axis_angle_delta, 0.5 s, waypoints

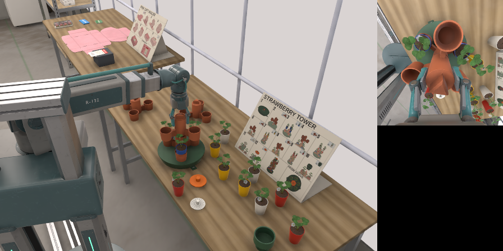R 284 -502 895, 0 0 -100, 8 -100 0, 51. Base. Camera -874 -339 1729, 79 -14 -59, -18 -98 -2

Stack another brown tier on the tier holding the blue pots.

position: 0.0 0.0 -0.6; rotation: -0.03 -0.15 0.99 0.5; gripper: 7.8
base: 0.0 0.0 0.0
